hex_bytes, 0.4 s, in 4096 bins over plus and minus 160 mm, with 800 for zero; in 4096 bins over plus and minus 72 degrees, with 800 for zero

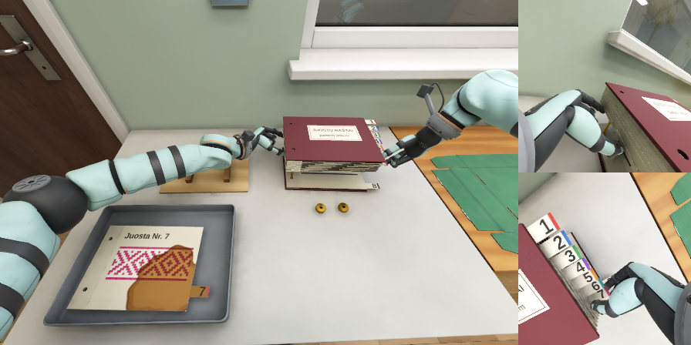R 313 360 346, -88 45 -17, 44 89 9, 7, tips 13 26 105, 13 53 106, 5 37 63. L 71 380 427, 92 38 -1, -2 0 -100, 39, tips 10 -4 105, 12 -75 106, 5 -37 58. Base. Head -2 31. Camera 454, 1 77 64, 100 -1 0

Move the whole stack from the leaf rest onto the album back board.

80089A7E47FD8067F4F148008008008008008008008008007D88018718077D28137477FE82E7FE7FF7D97FD8007FF804800800800800800
